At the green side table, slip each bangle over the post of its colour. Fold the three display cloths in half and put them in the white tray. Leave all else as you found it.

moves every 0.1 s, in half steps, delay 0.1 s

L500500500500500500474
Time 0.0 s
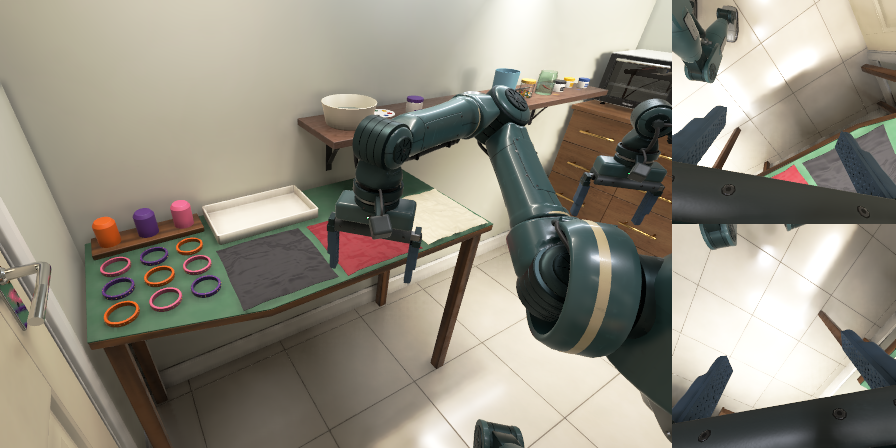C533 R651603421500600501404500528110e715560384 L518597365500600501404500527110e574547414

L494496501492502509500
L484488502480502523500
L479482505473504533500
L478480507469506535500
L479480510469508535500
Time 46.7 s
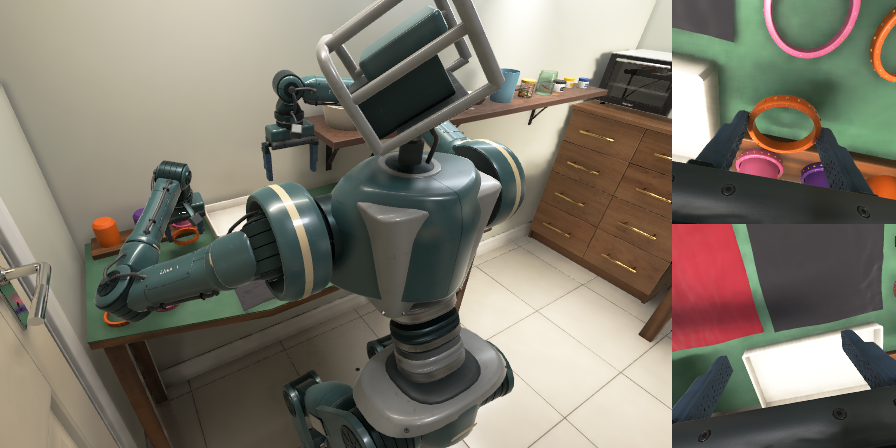C533 R475603468500600501413500451110e547560487 L402644457485596525413500451068e410616374

L460442499
L445450499501500498500
L435458500
L428470500
L422480501
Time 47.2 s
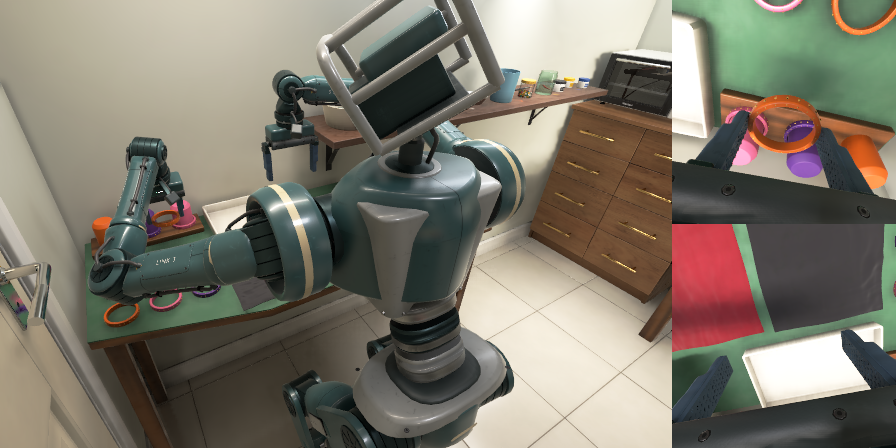C533 R475603468500600501413500451110e547560487 L386630458486596526413501451068e407609377

L420490501
L421494500
L423500499
L425502500
L431506499
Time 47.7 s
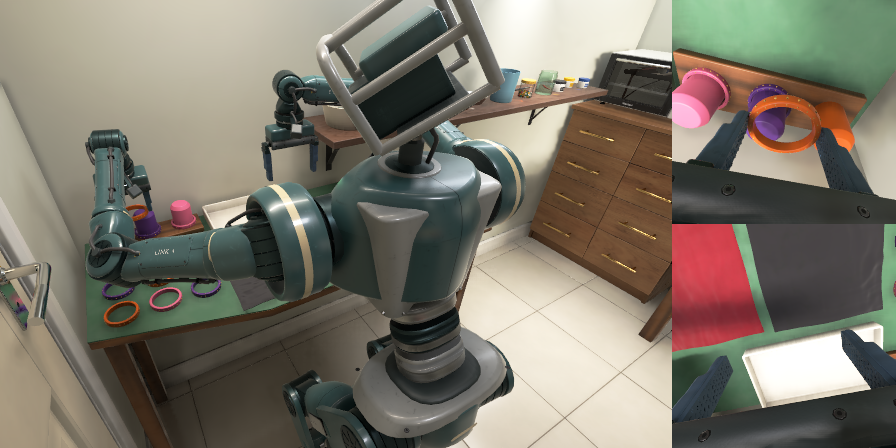C533 R475603468500600501413500451110e547559487 L368629458486596526413501451068e407604382

L437506501
L444506501
L451504501
L460506502
L467504499
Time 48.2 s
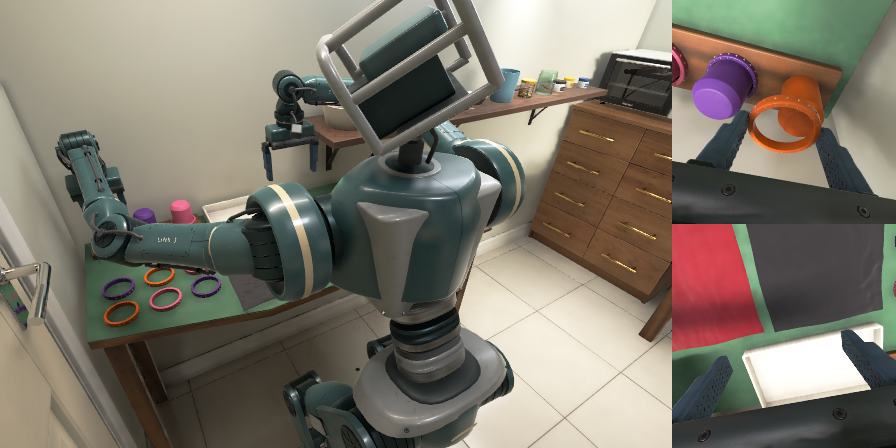C533 R475603468500600501413500451110e547559487 L352630458486596526413500451068e407598390

L481502499
L493500500500500500500
hold
hold
L500508500
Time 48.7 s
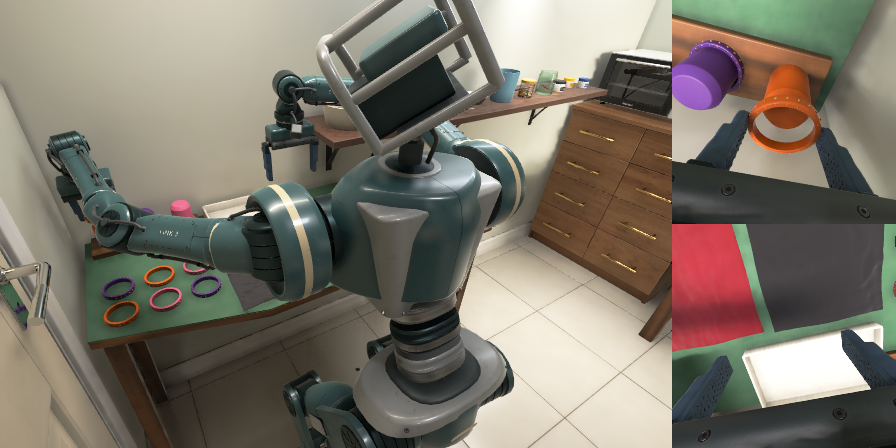C533 R475603468500600501413500451110e547560487 L349631458485595526413500451068e408596392

L500516500
L500520500
L500518500
L500518500
L500520500
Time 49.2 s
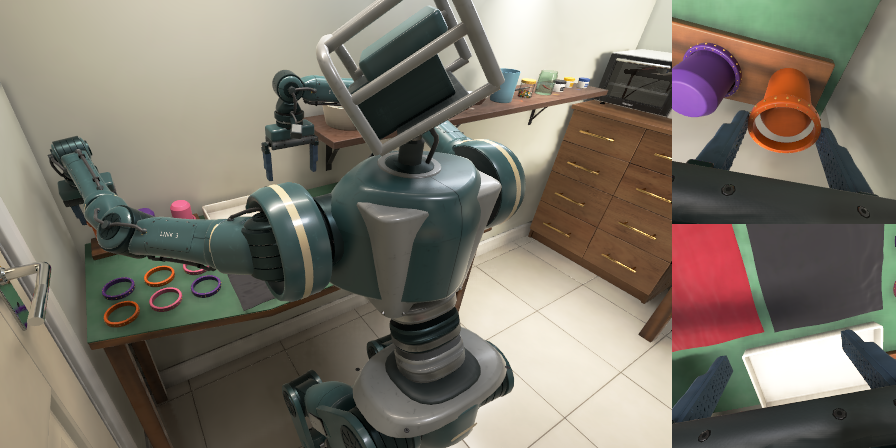C533 R475603468500600501413500451110e547560487 L349635458485595526413500451068e408598391

L500522500
L500524500
L500528500
L500532500
L500532500
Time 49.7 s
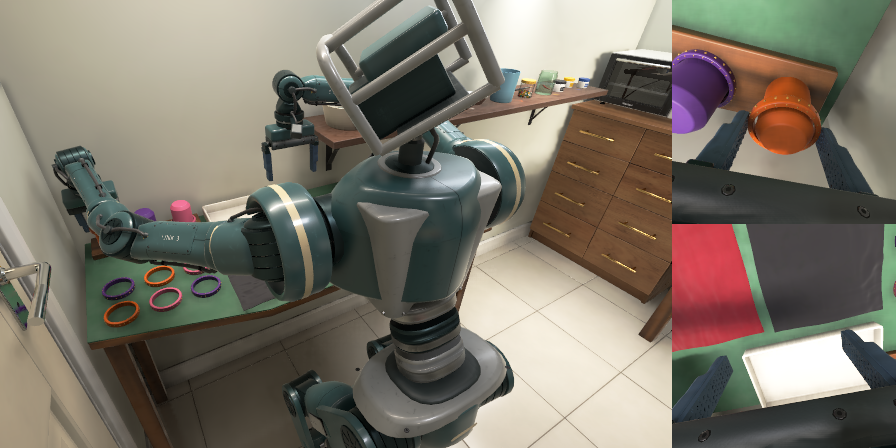C533 R475603468500600501413500451110e547560487 L349641458485595526413500451068e409601391

L500532500
L500530500
L500526500
L500524500
L500520500
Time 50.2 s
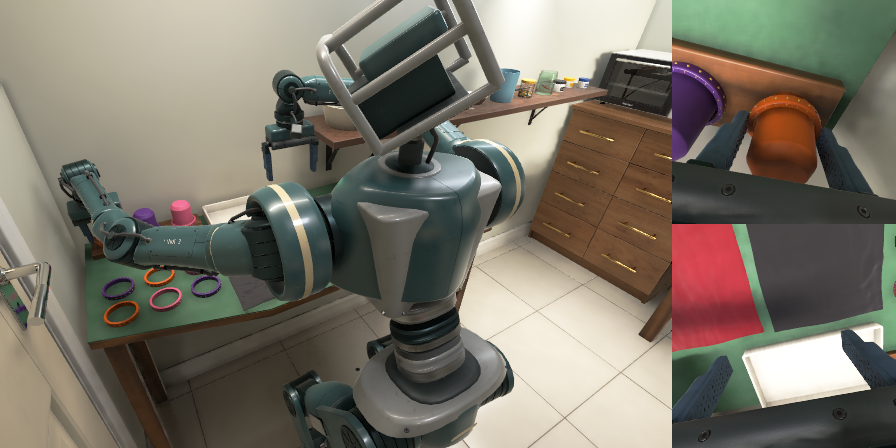C533 R475603468500600501413500451110e547560487 L349649458485595526413500451068e409604391

hold
L500502500
L500500500
hold
L500500500500500500516
hold
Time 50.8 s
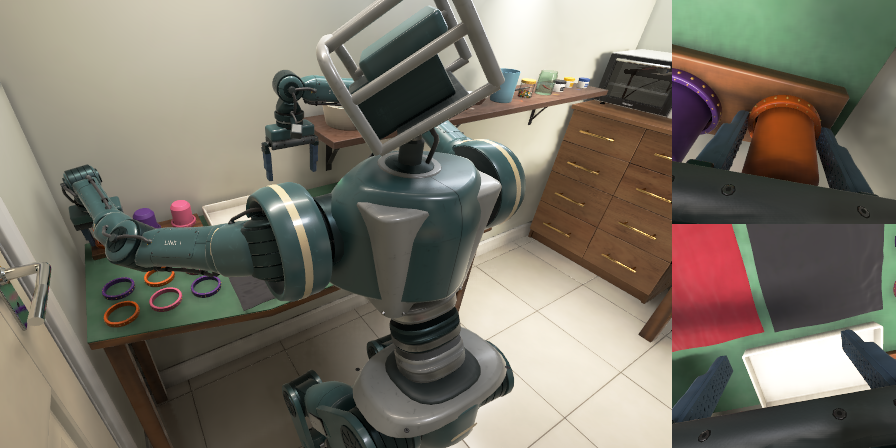C533 R475603468500600501413500451110e547560487 L349651458485595526413500451074e410605391

hold
hold
hold
hold
L506492487
L513484473
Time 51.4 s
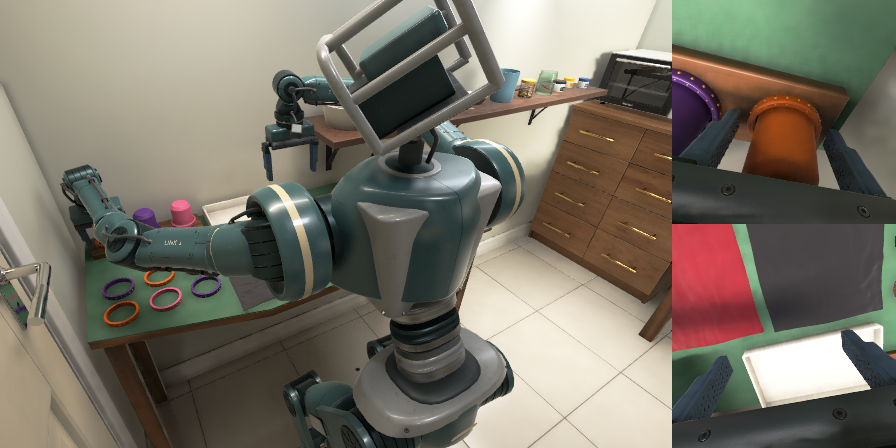C533 R475603468500600501413500451110e547560487 L349651457485595526413500451084e409605389

L520478460e485512437
L522478460
L521480461
L519480465
L517484468
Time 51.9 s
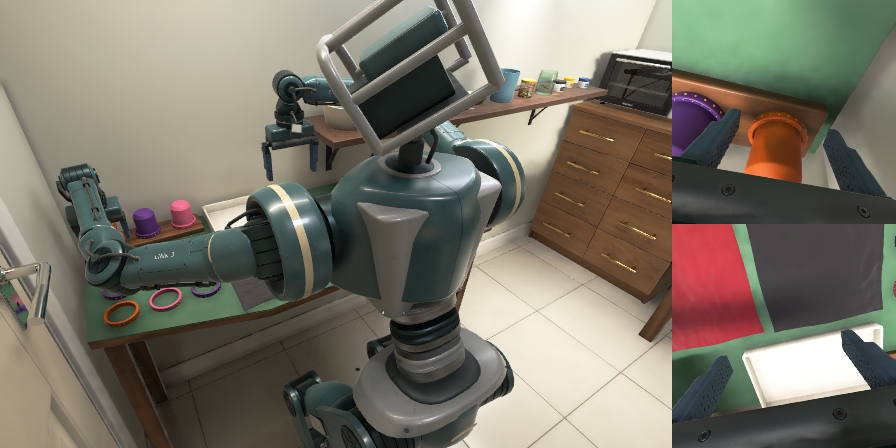C533 R475603468500600501413500451110e547560487 L354646448485595526413500451084e406608374

L516488470
L519492465
L523492458
L529494450
L531498444
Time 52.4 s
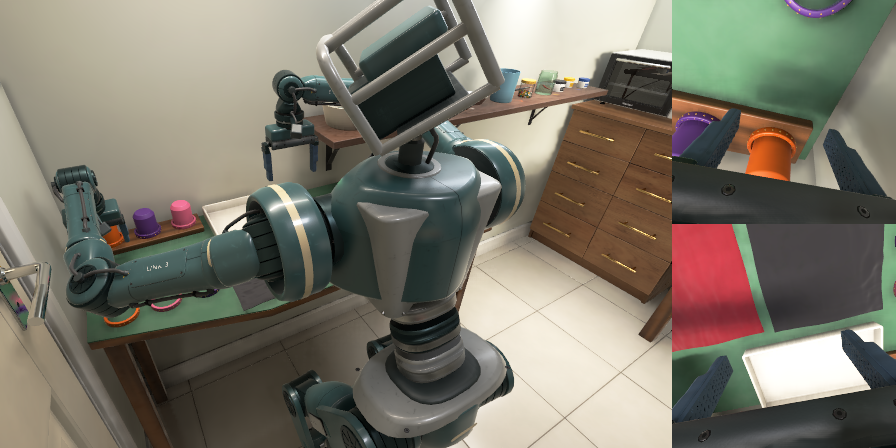C533 R475603468500600501413500451110e547560487 L360643439486595526413500451084e406608360

L534502439500500500500
L534504439
L534508439
L532512442500500500500e509438422
L527516449e510424432
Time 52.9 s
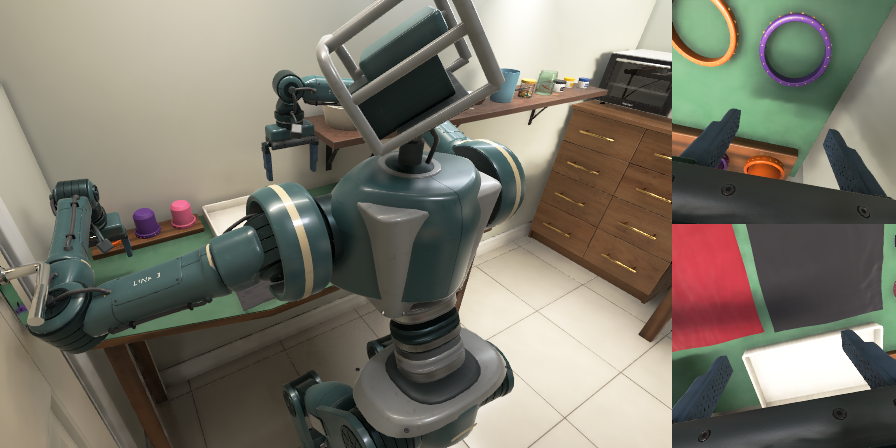C533 R475603468500600501413500451110e547560487 L370645422486595526413500451084e408599339

L523518455
L498488503502500501500
hold
hold
L498496496
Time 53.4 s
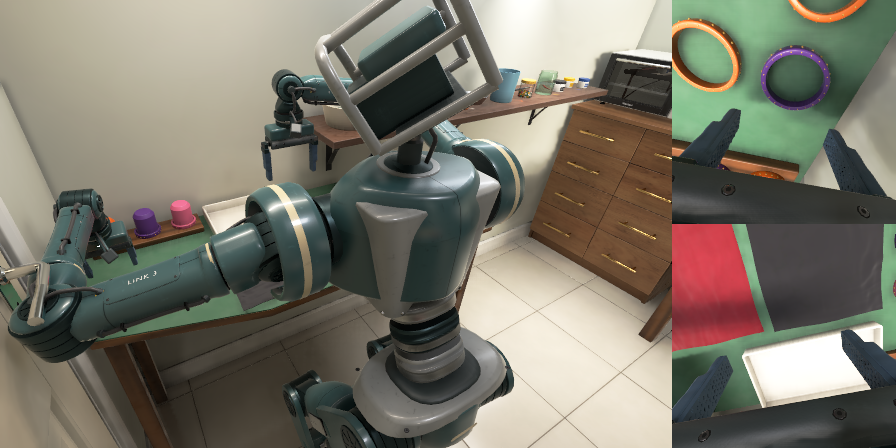C533 R475603468500600501413500451110e547559487 L372646422487596526412502452084e408598338

hold
L503498499500500500500
Le502510501
hold
Le502510501
hold
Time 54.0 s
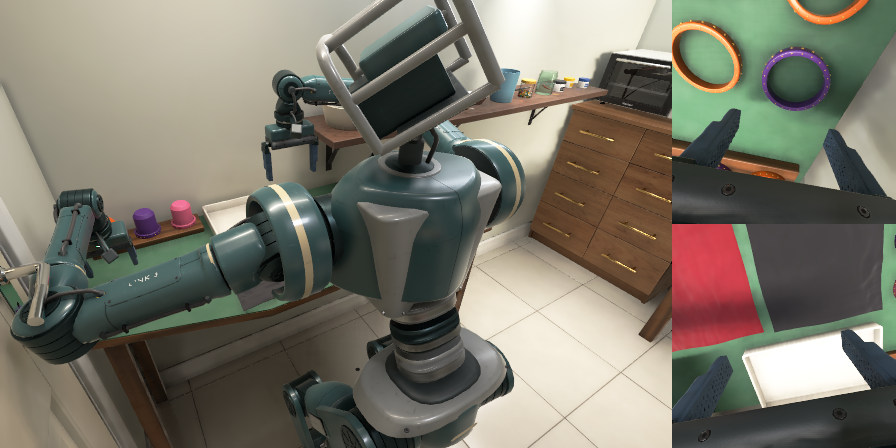C533 R475603467500600501413500451110e547559487 L372646421487596526412502452084e408600338

hold
hold
hold
L502500497
L504502491
L504502486
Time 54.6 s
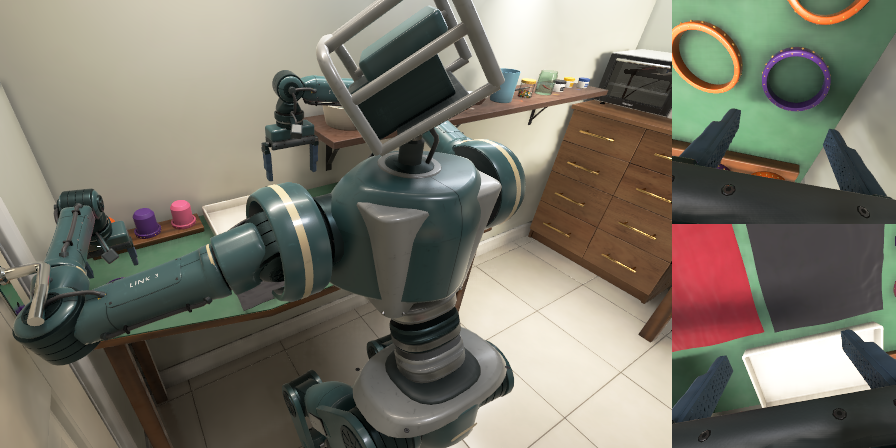C533 R475603468500600501413500451110e547560487 L372646421487596526412502452084e408599337

L506504484499500502500
L505502479
L502498475499498504500
L501496498500500500500 B500500500
hold
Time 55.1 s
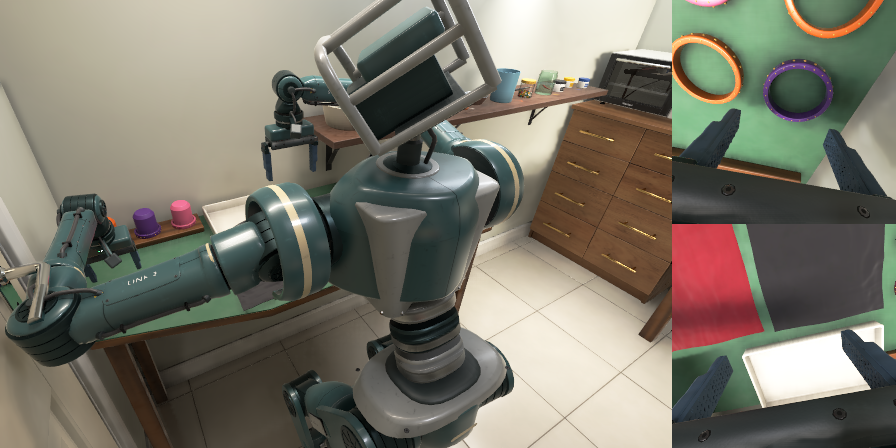C533 R475603468500600501413500452110e547559487 L374648421489596526412503452084e409598336

hold
L499496497
R503500499
L503496499500500500500
Le502510501
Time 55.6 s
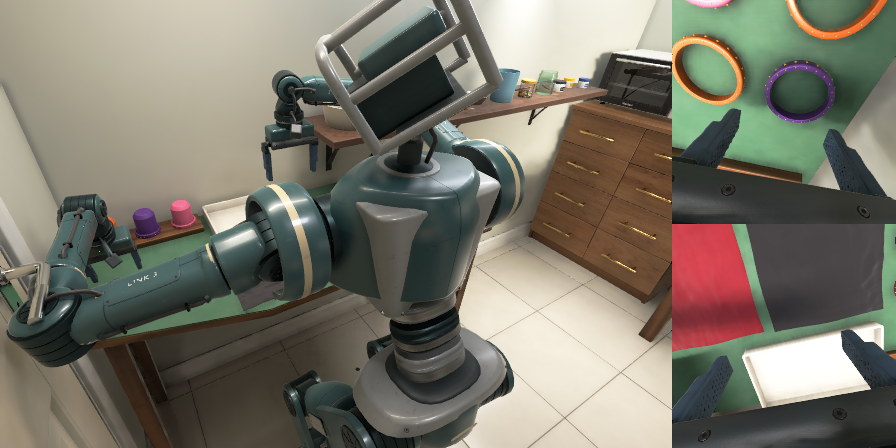C533 R475603468500600501413500451110e547560487 L374649421489596527412503452084e409599337

hold
L498500499e503512499
Le502510501
hold
hold
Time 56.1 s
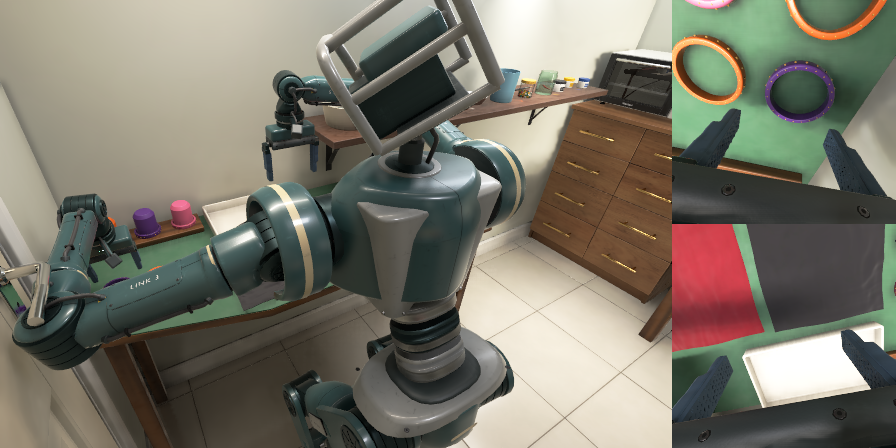C533 R476603468500600501413500451110e547560487 L374648421489596527412503452084e409601337

hold
L500500500e502510501
Le506528506
Le509542508
Le511548512
L501502498e512548515
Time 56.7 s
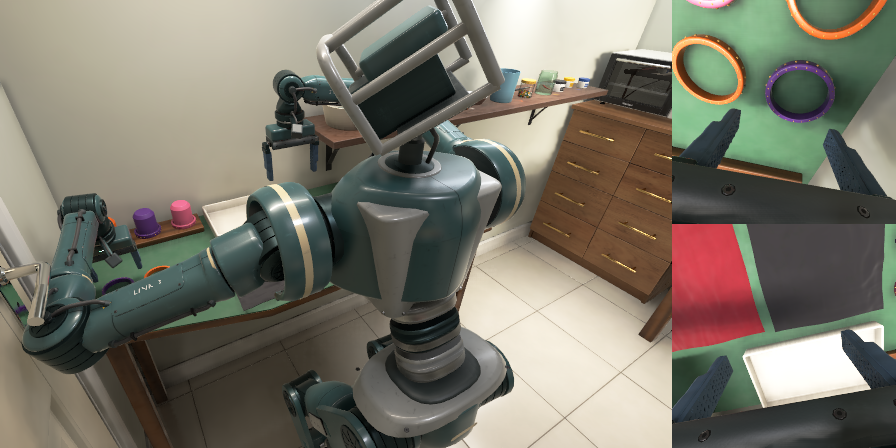C533 R476603468500600501413500452110e547560487 L374648421489596527412503452084e411608339

Le508530510
hold
hold
hold
R498500499 L498500499
R496500495 L496500495 B501498500
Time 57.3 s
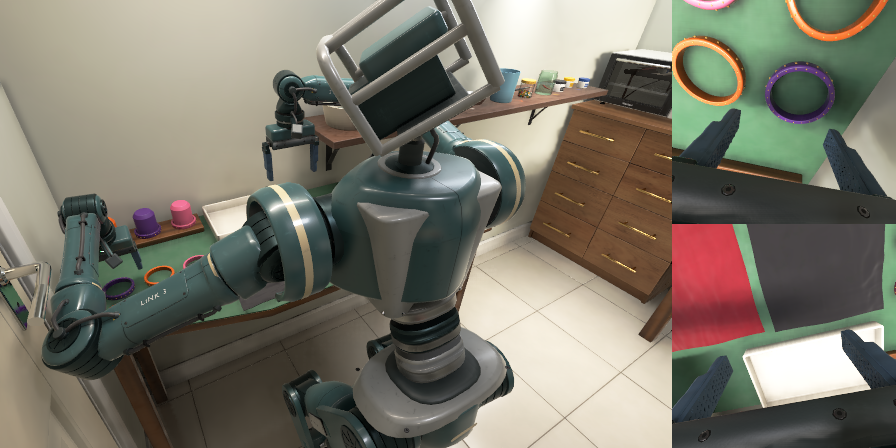C533 R476603468500600501413500451110e547560487 L374649421489596527412503452084e412612340

R492500490 L492500490 B502495500
R489500488 L489498488 B503492500
R486500486 L486498486 B503489500
R483500482 L483500482 B504488500
R483500479 L481500478 B505486500
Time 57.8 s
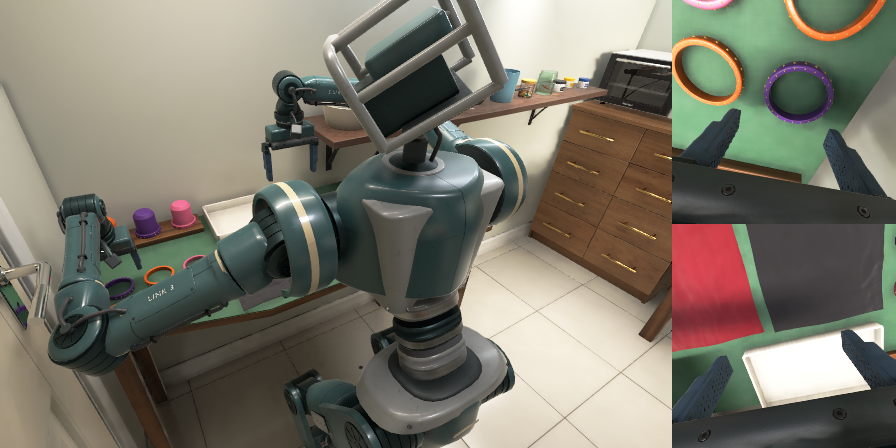C533 R476603468500600501413500452110e546559489 L374648420489596527412503452084e415611341

R480500477 L480500477 B505486500
R480500477 L480500477 B505485500
R480498477 L481500478 B505486500
R481500478 L481500478 B505487500
R483500482 L485500480 B504488500
